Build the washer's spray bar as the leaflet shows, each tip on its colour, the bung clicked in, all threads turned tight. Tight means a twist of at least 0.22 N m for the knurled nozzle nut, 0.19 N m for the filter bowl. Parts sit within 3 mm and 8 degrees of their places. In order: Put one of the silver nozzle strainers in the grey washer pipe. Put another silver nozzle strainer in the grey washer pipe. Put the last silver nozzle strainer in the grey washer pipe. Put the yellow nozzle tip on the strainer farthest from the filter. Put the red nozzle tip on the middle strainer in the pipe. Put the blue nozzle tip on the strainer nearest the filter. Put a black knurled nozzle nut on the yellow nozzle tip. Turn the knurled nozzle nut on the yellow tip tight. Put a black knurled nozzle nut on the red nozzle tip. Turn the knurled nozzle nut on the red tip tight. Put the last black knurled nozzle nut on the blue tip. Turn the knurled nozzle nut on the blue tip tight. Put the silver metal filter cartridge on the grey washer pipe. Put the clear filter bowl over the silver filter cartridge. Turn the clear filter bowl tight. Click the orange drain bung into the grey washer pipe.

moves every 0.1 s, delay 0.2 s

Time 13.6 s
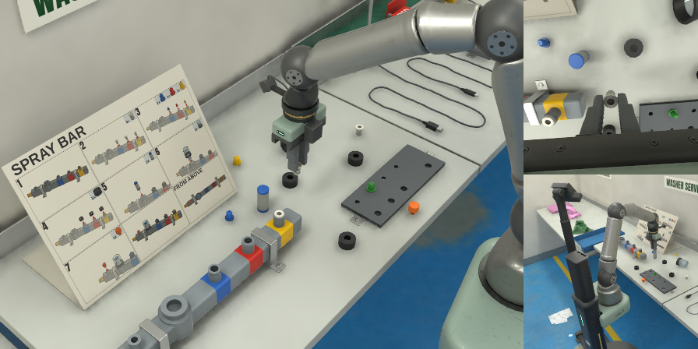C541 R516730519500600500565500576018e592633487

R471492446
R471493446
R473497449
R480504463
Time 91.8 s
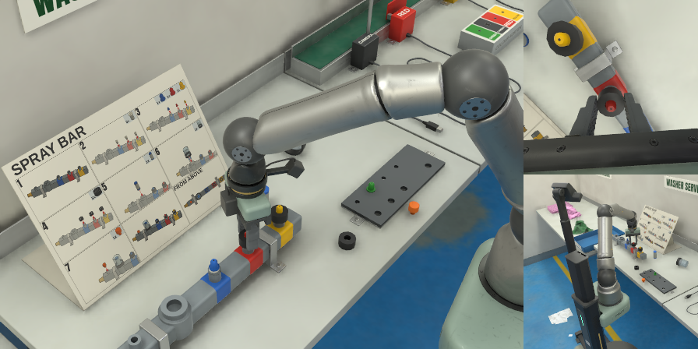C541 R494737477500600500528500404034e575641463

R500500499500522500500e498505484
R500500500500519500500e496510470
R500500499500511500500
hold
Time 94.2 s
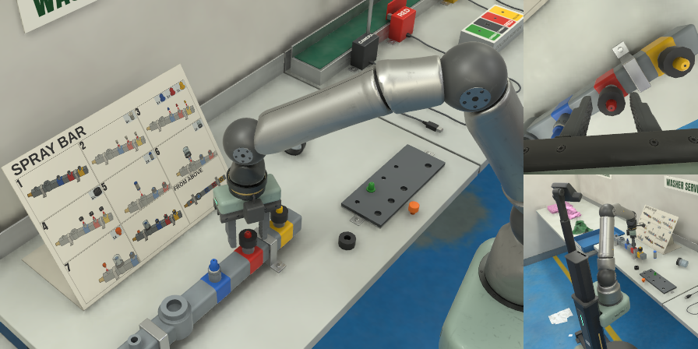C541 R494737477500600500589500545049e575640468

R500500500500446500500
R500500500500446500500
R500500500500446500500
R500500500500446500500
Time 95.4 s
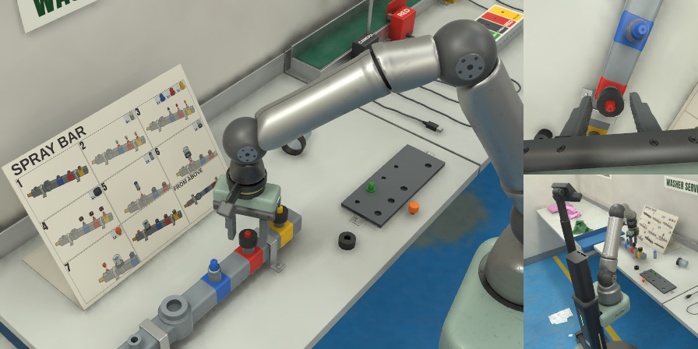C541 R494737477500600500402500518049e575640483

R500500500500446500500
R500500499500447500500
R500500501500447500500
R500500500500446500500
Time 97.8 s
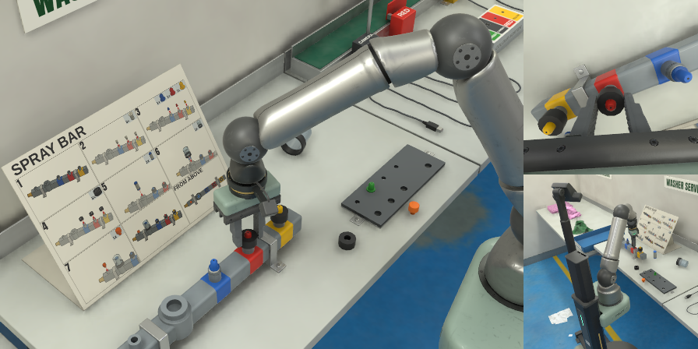C541 R494737477500600500409500458033e575641489

R500500499500553500500
R500500499500554500500
R499500499500554500500
R499500499500554500500
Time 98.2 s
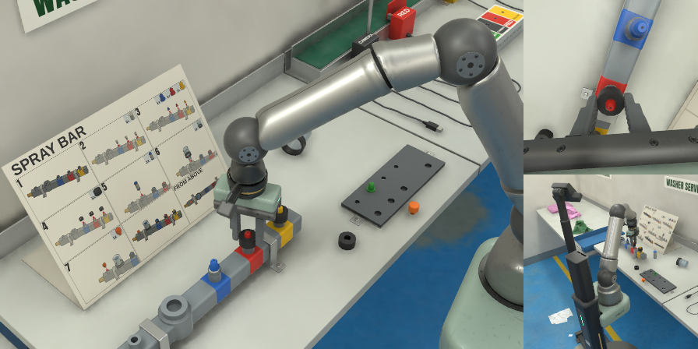C541 R494737477500600500404500529033e576640484

R499500499500554500500
R499500499500554500500
R499500499500554500500
R499500499500553500500
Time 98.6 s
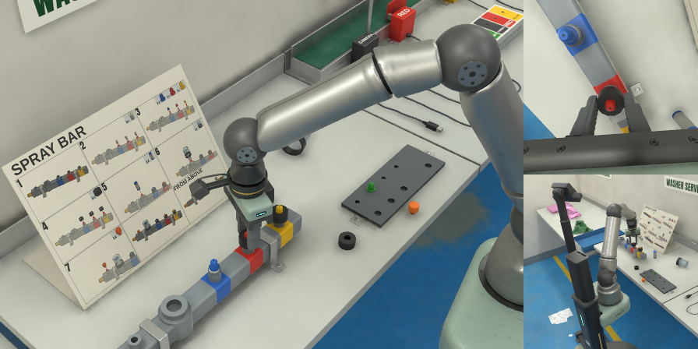C541 R494737477500600500467500594033e576640479

R499500499500554501500
R499500499500554501500
R499500500500554500500
R499500500500554500500
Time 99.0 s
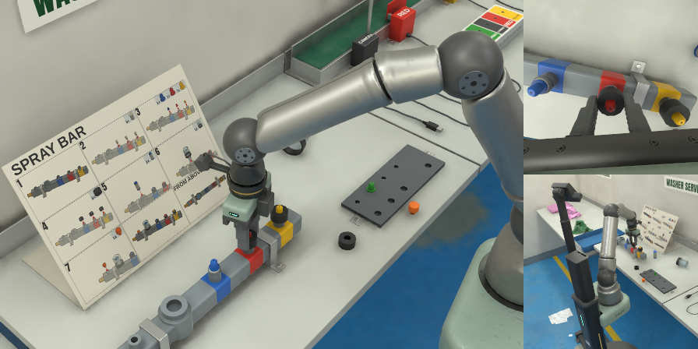C541 R494737477500600500538500592033e576640474

R499500500500554501500
R499500500500554501500
R499500500500554500500
R500500500500553500500
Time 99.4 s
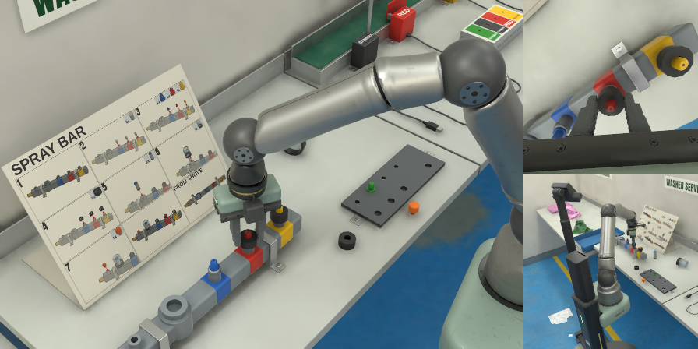C541 R494737477500600500594500534033e575640469

R500500500500553500500
R500500500500554500504
R500500500500554500500
R500500500500554500500
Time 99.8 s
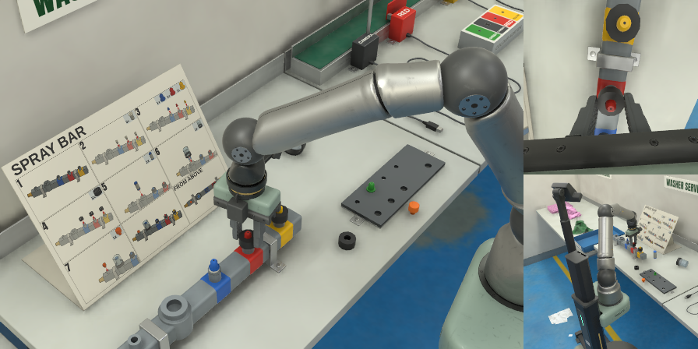C541 R494737477500600500583500444033e575641464

R500500500500554500500
R500500500500554500500e498505482
R500500499500549500500e497508475
R500500499501528500500
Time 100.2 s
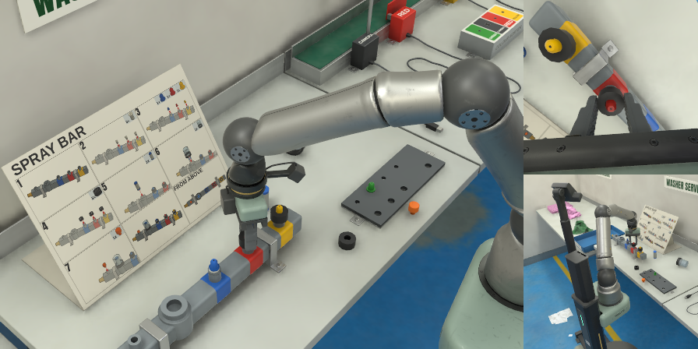C541 R494737477500600499515500401033e575642459

R500500499501508500500
R500500499500501500500
hold
R500500499500499500516
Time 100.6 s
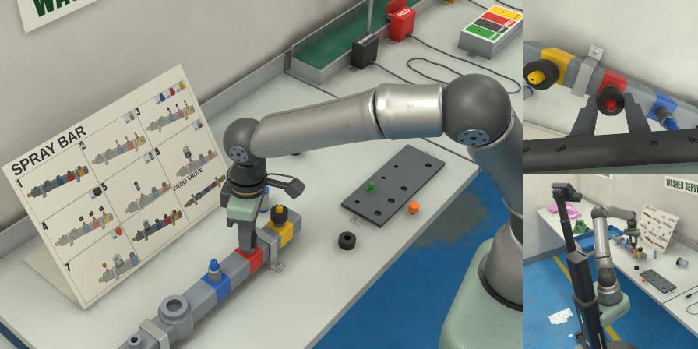C541 R494737477500600500479500402033e574644452

hold
hold
hold
R500500501500495500500
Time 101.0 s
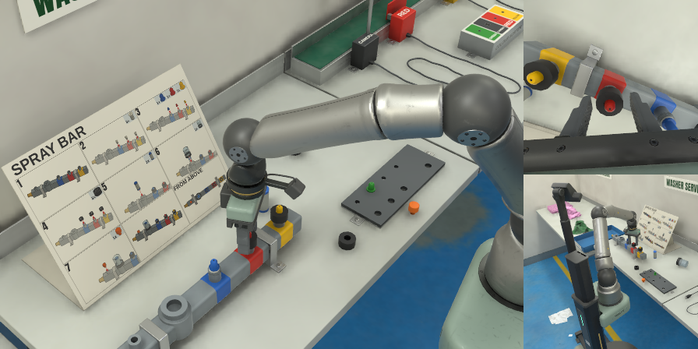C541 R494737476500600500479500402049e574644452

R500500500500475500500
R500500500500455500500
R500500501500447500500
R500500501500446500500
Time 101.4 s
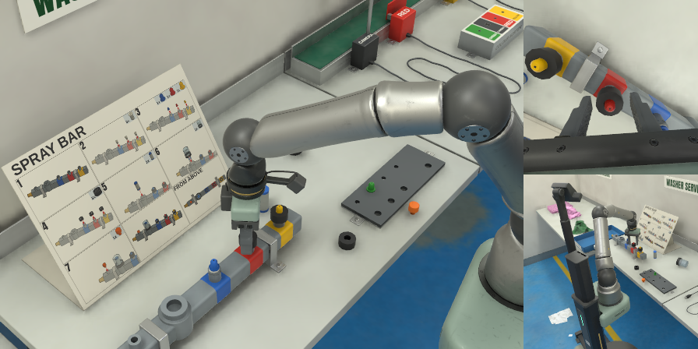C541 R494737476500600500505500400049e574643454

R500500500500446500500
R500500499500446500500
R500500500500446500500
R500500500500447500500
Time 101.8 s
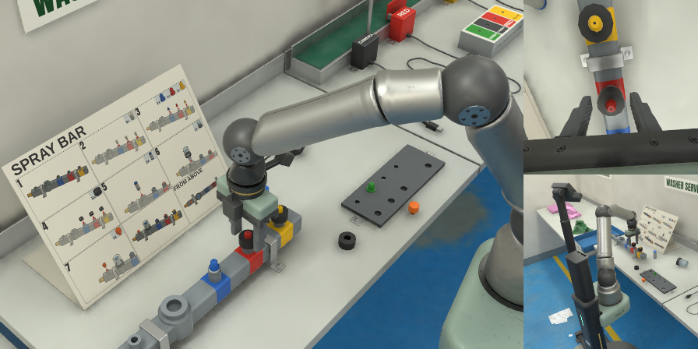C541 R494737477500600500578500437049e575642460

R500500500500447500500
R500500500500446500500
R501500500500446500500
R500500500500446500500
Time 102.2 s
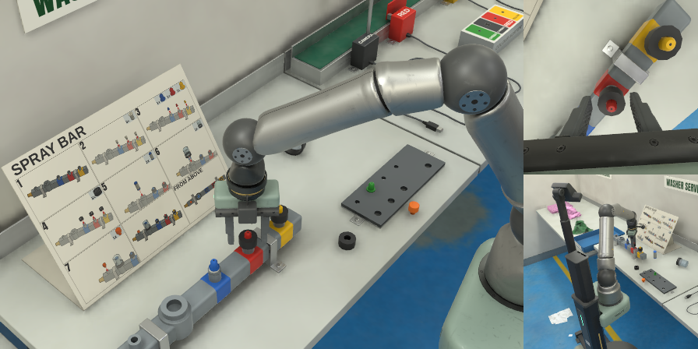C541 R493737477500600500599500515049e575640466

R500500500500447500500
R500500500500447500500
R500500500500446500500e500500507
R500500500500446500500
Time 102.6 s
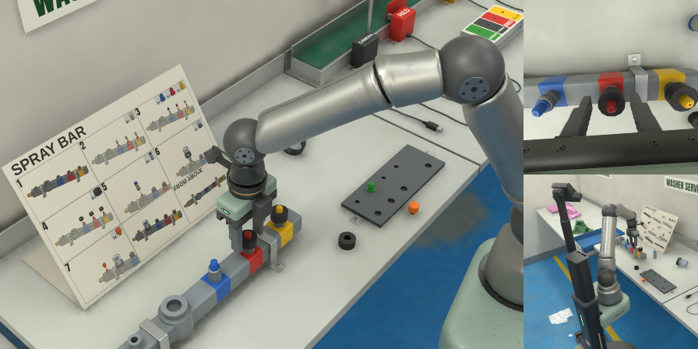C541 R494737477500600500556500583049e575640471

R500500500500446500500
R500500501500446500500
R500500500500446500500
R500500499500447500500
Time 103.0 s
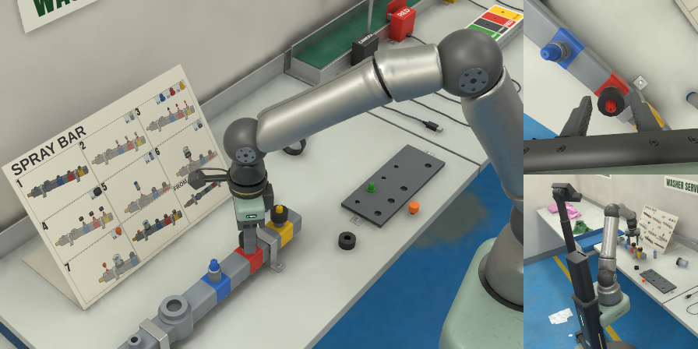C541 R494737477500600500485500599049e576640476

R500500500500447500500
R500500500500446500500
R500500500500446500500
R500500500500446500500
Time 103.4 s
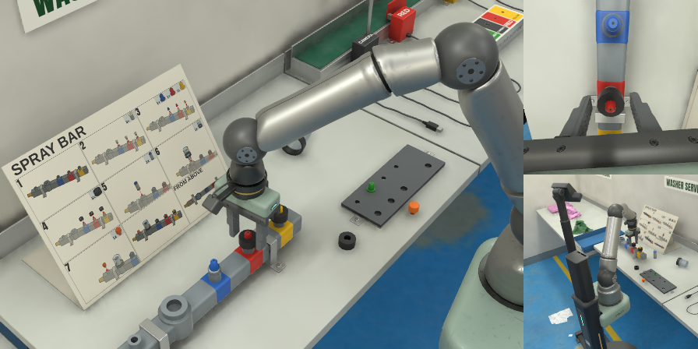C541 R494737477500600500412500547049e576640481

R500500500500446500500
R500500500500446500500
R500500500500447501500
R500500500500447501500
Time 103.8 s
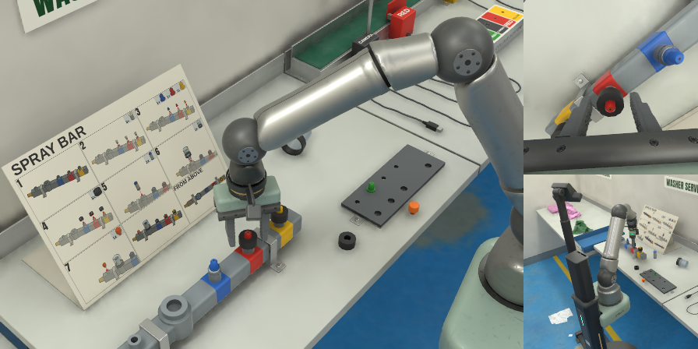C541 R494737477500600500406500466049e575641486

R500500500500446500500
R500500500500446500500
R500500500500447500500
R500501500500451500500e498506517
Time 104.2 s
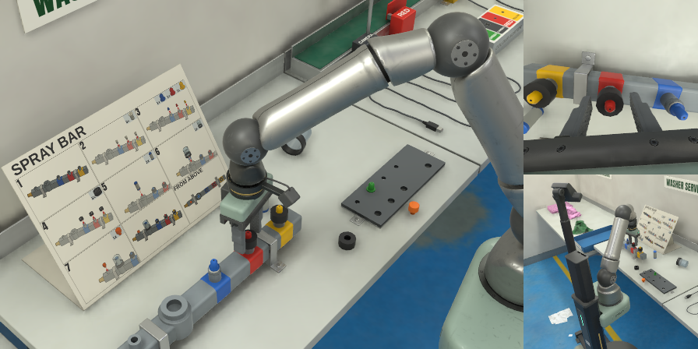C541 R494737477500600500462500408049e575642492

R500500500500472500500
R500500500500492500500
R500500500500499500500
hold
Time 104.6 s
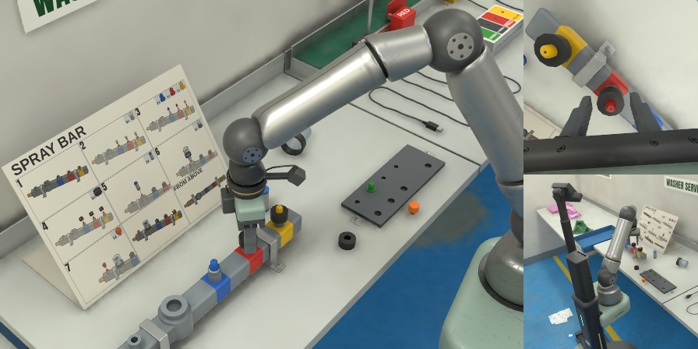C541 R494737477500600500517500401049e575644498

hold
R500500499500500500477
hold
hold
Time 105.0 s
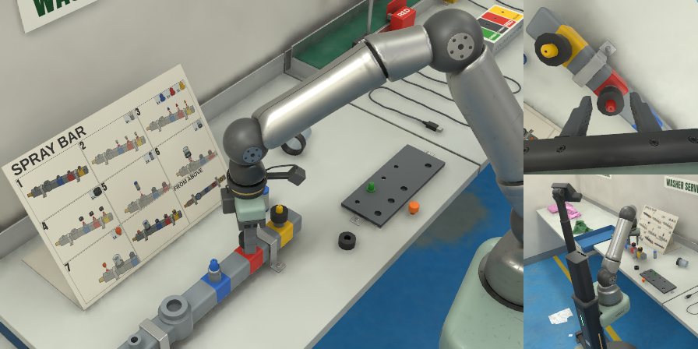C541 R494737477500600500517500402049e575644498

hold
R500500499500505500500
R500500499500525500500
R500500499500544500500
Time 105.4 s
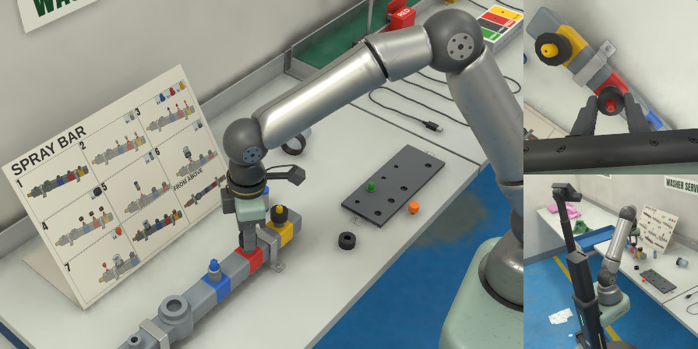C541 R494737477500600500518500402033e575644498

R500500499500552500500
R500500499500553500500
R500500499500553500500
R500500499500553500500
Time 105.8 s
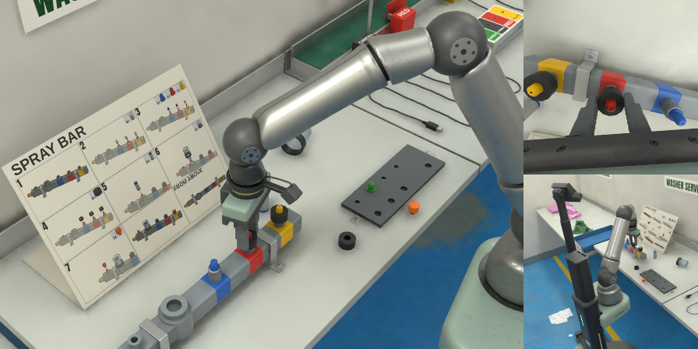C541 R494737477500600500453500412033e575642494

R500500499500553500500
R500500499500552500500
R500500499500552500500
R500500499500553500500
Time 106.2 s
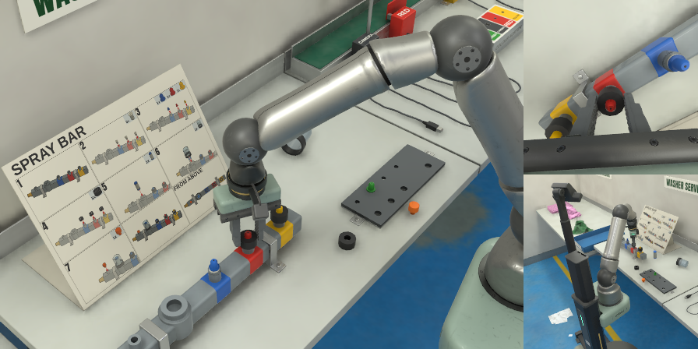C541 R494737477500600500404500474033e575641488

R500500499500553500500
R499500499500553500500
R499500499500553500500
R499500499500552500500
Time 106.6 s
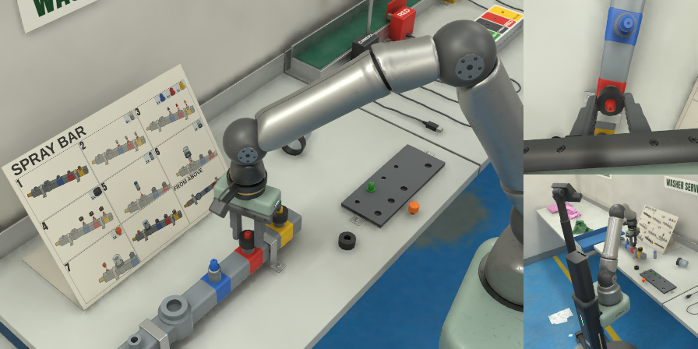C541 R494737477500600500415500552033e575640483

R499500499500552501500
R499500499500553501500
R499500499500553500500
R499500499500552500500
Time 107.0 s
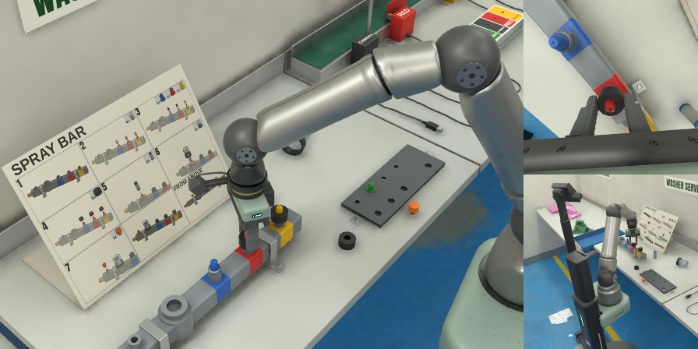C541 R494737477500600500469500595033e575640478

R499500499500552500500
R499500499500553500500
R499500500500553500500
R499500500500552500500
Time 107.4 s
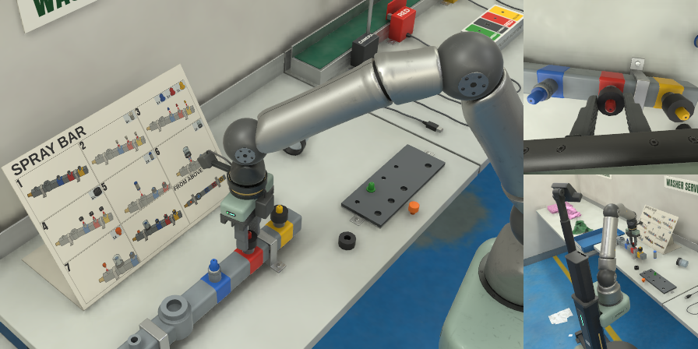C541 R494737477500600500557500582033e575640474

R499500500501552500500
R499500500501553500500
R499500500500553500500
R500500500500552500500
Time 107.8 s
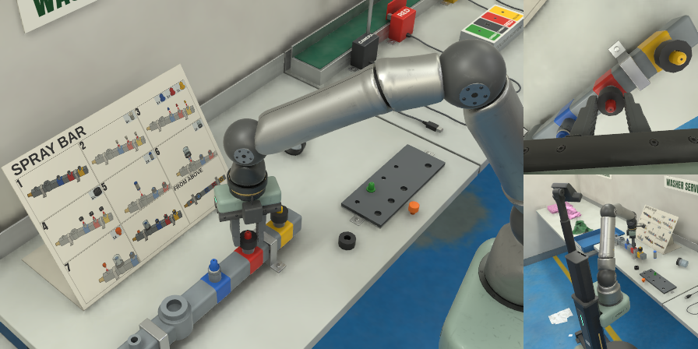C541 R494737477500600500597500526033e575640469

R500500500500553500500
R500500500500553500500
R500500500500552500500
R500500500500550500500
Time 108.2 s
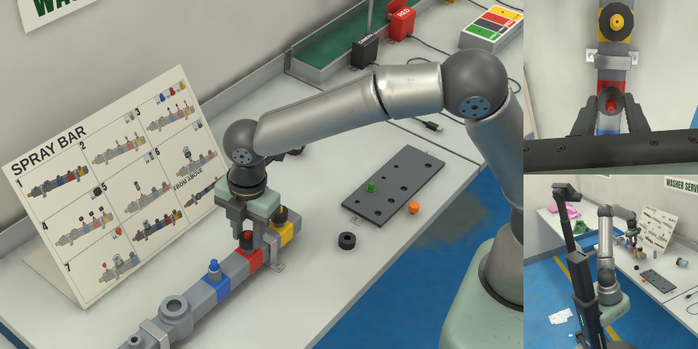C541 R494738477500600500579500439033e575641464

R500500500500541500500
R500500499500531500500
R500500499500520500500
R500500499499511500500
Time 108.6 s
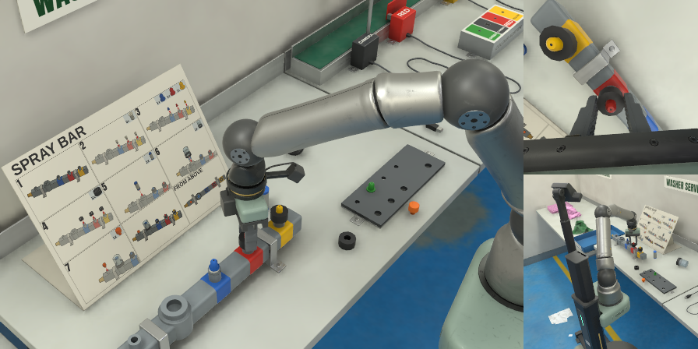C541 R494738477500600500522500402033e574642459

hold
R500500499500502500500
hold
hold
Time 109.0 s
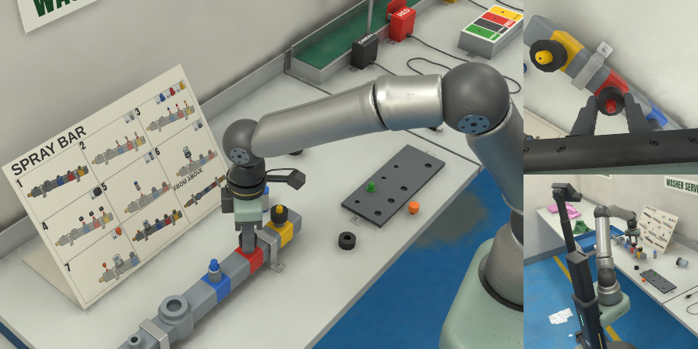C541 R494738477500600500507500400033e574643457

R500500499499509500500e500501494
R500500499500516500500
R500500499500512500500
hold
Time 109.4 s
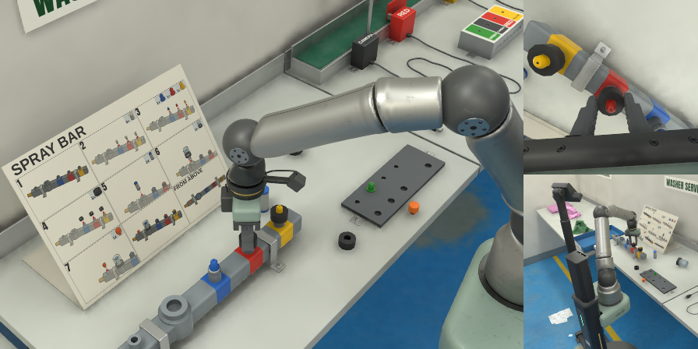C541 R494738477500600500498500400033e574643456

hold
R500500499500510500500e500502493
R500500499500517500500e498508481
R500500499500513500500e498508482
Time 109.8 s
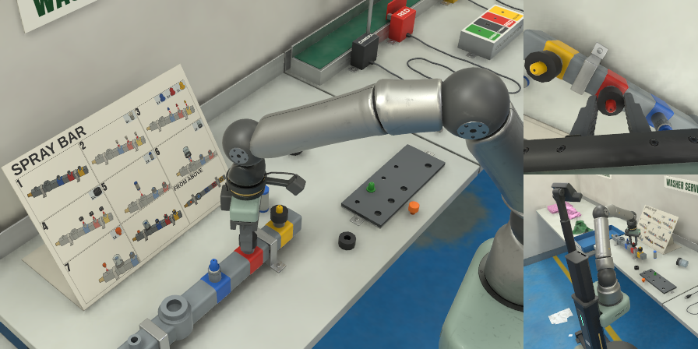C541 R494738477500600500491500400033e574643455

hold
hold
R500500499500502500518
hold
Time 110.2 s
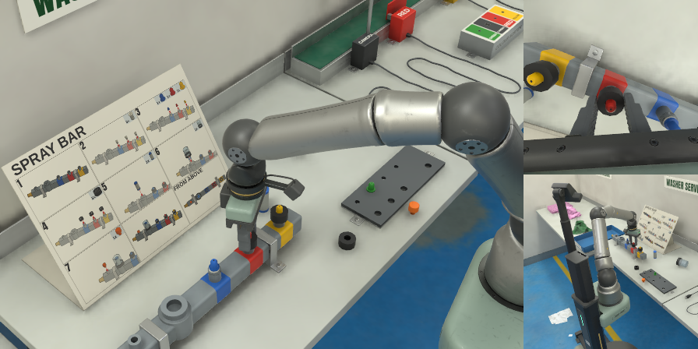C541 R494738477500600500477500403033e573646450

hold
hold
hold
hold
hold
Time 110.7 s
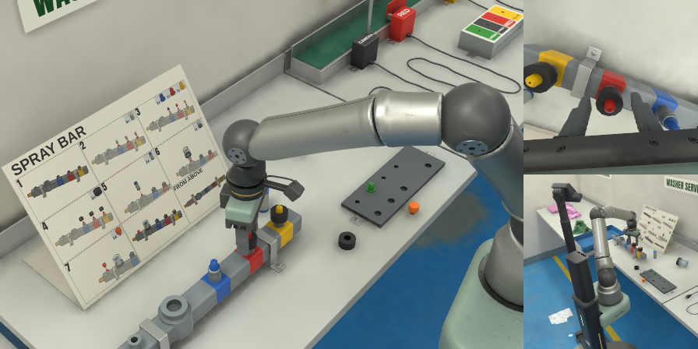C541 R494738477500600500475500403051e573646449

R501487501500499500504e504499494
R504474502500494500500e508497489
R515474505499477500500e517489498
R526481509500460500500
R533489513500454500500
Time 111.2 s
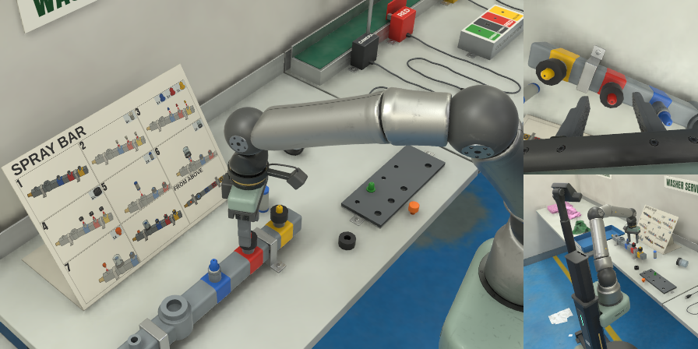C541 R495730477500600500484500401055e575645447

R536497513500453499500
R536502514500452500500
R536503513500452500500
R536505513500453500500
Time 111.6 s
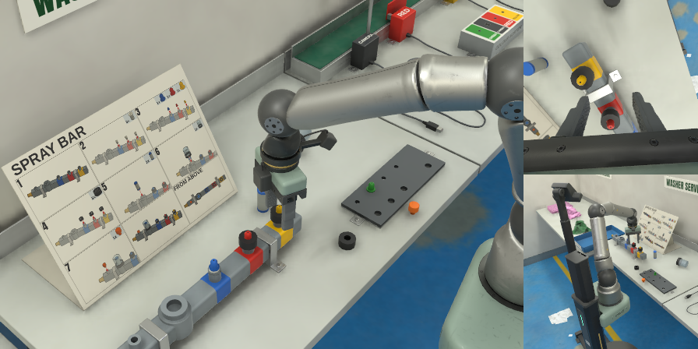C541 R510727483500600500552500415055e588635456

R535507512500453499500
R535508513500452499500
R534510513500452500500
R533515512500452500500
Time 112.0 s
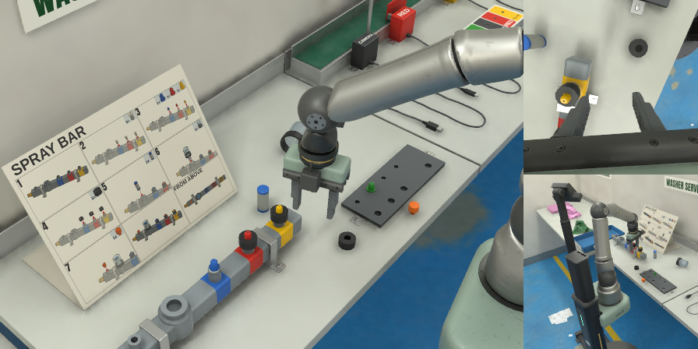C541 R524729488500600500593500463055e602629467

R530520511500452500500
R522526509500453500500
R515531505500456499500
R507530502501469499500
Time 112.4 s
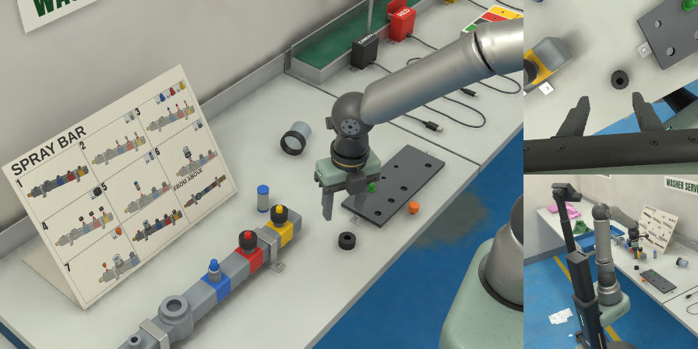C541 R540737494499600500590501544055e612627474

R502524501501484500500
R500513501
hold
hold
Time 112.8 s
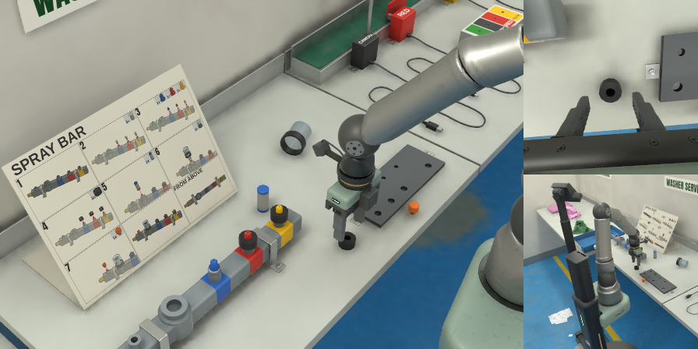C541 R543749495500600500565500576055e605628472

hold
R500508499
R500517499
R500519500
R500516500
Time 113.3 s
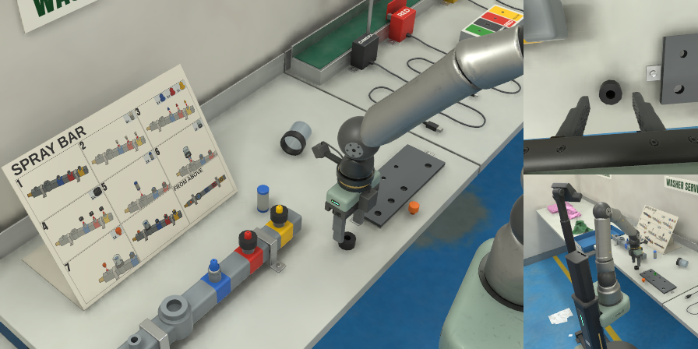C541 R543751495500600500566500575055e603628472

R500509500
hold
hold
hold
